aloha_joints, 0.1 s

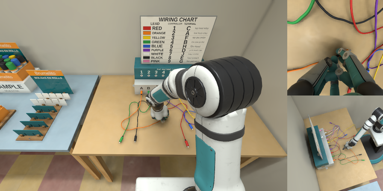R joints -18 20 123 -30 35 168, 517 74 855, 18 -24 -95, -59 -80 9, 21, tips 0 25 107, 18 -7 152, 11 17 152, 4 -10 125, 23 9 79. Torso joints 608. Base. Head 0 45. Camera 22 187 1557, 71 0 -71, 0 -100 0
[-0.313, 0.346, 2.147, -0.520, 0.607, 2.931, 0.13, 0.000, 0.025, 0.107, 0.018, -0.007, 0.152, 0.011, 0.017, 0.152, 0.004, -0.010, 0.125, 0.023, 0.009, 0.079, 0.608, 0.000, 0.000, 0.000, 0.001, 0.785]

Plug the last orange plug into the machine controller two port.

[-0.309, 0.346, 2.147, -0.508, 0.604, 2.916, 0.15, 0.000, 0.027, 0.099, 0.011, 0.000, 0.149, 0.010, 0.007, 0.149, 0.011, -0.016, 0.114, 0.020, 0.007, 0.092, 0.608, 0.000, 0.000, 0.000, 0.001, 0.785]
